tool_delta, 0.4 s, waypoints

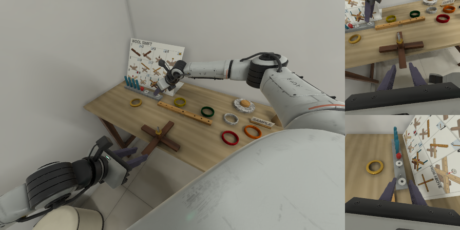R -87 431 604, -46 77 45, 70 0 71, 43. L -132 440 200, 36 75 56, 84 0 -54, 46. Base. Head -32 47. Camera 489, 0 73 68, 100 0 0

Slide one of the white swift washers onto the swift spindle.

R500500530500501500500 L500500500500500500500 B500500500 E501500
